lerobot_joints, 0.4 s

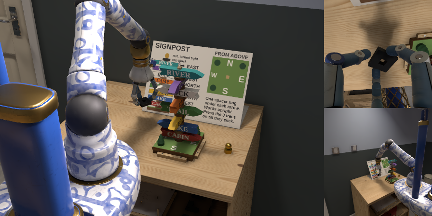R joints -26 46 -25 93 24 46 118, 565 79 882, 1 0 -100, -60 -80 -1, 39, tips 0 -24 143, 26 11 145, -29 12 145. Torso joints 559. Base. Camera -704 -517 1666, 80 32 -51, 37 -93 -2
{"j1.pos": -26.0, "j2.pos": 45.8, "j3.pos": -24.5, "j4.pos": 92.7, "j5.pos": 24.4, "j6.pos": 46.4, "j7.pos": 118.3, "grip.pos": 28, "thumb_x.pos": 0.0, "thumb_y.pos": -23.7, "thumb_z.pos": 143.2, "index_x.pos": 26.5, "index_y.pos": 10.7, "index_z.pos": 145.1, "middle_x.pos": -28.5, "middle_y.pos": 11.5, "middle_z.pos": 145.2, "t1.pos": 558.7, "forward.pos": 0.0, "left.pos": 0.0, "turn_left.pos": 0.0}

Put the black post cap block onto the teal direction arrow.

{"j1.pos": -30.0, "j2.pos": 36.6, "j3.pos": -32.6, "j4.pos": 91.9, "j5.pos": 22.3, "j6.pos": 58.5, "j7.pos": 133.0, "grip.pos": 18, "thumb_x.pos": 0.0, "thumb_y.pos": -23.5, "thumb_z.pos": 143.1, "index_x.pos": 13.9, "index_y.pos": 8.5, "index_z.pos": 141.6, "middle_x.pos": -15.7, "middle_y.pos": 9.0, "middle_z.pos": 141.4, "t1.pos": 558.7, "forward.pos": 0.0, "left.pos": -0.2, "turn_left.pos": 0.0}
